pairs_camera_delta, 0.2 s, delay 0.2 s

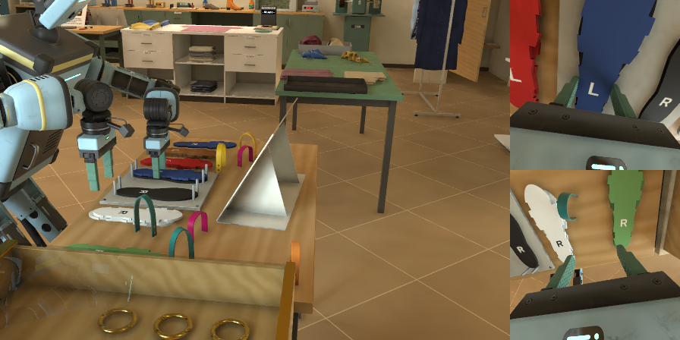R -373 22 1255, -1 93 36, -12 36 -93, 76. L -313 3 1689, -2 93 36, -11 35 -93, 58. Base. Camera 636, 2 -93 -35

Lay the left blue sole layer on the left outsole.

R: position x=+0 y=+0 z=+0 | L: position x=+0 y=+0 z=+0 grip=+16 | base forward=+0 left=+0 turn_left=+0.0
